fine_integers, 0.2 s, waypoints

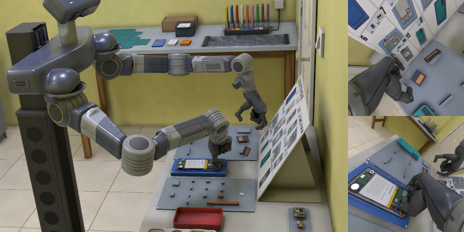R 508 -13 17, -2 2 -100, 0 100 2, 6, tips 18 31 107, 18 61 109, 6 43 69, -10 41 61, -21 40 55. L 613 196 59, -38 6 -92, -89 24 39, 35, tips 15 -12 111, 15 -82 113, 6 -43 74, -10 -40 66, -22 -39 60. Base. Camera 700 -1602 895, -19 90 -40, 98 17 -8
50834,-1311,1681,-18,-31204,-257,648,1796,3075,10691,1824,6117,10863,615,4330,6861,-953,4133,6098,-2134,3958,5519,61301,19566,5857,17346,-22480,-4207,3536,1518,-1213,11132,1547,-8154,11272,624,-4343,7435,-994,-4034,6599,-2158,-3928,5956,0,0,0

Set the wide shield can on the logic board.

50938,-1288,1415,-17,-31193,-253,0,1727,3340,10556,1916,5623,10662,613,4332,6852,-960,4148,6083,-2095,3949,5589,61312,19569,5850,17346,-22479,-4207,3475,1536,-1187,11144,1547,-8198,11245,617,-4353,7390,-1024,-4034,6668,-2136,-3932,5918,51,-50,2
